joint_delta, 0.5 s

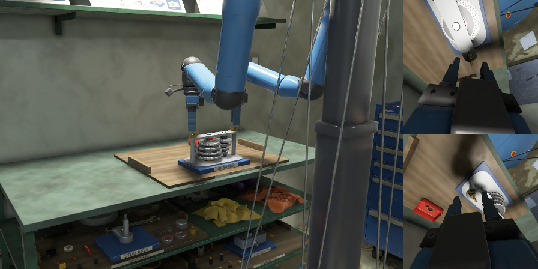R joints -19 8 100 0 -108 141, 462 -88 182, 0 0 -100, -84 54 0, 50. L joints -13 7 102 0 -108 -110, 462 128 184, 0 0 -100, -84 54 0, 50. Torso joints 833. Base. Camera -764 936 483, 80 -56 -22, -57 -82 1

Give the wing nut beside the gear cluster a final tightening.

R551489535500474449500 L553495529500475447500 B500500500
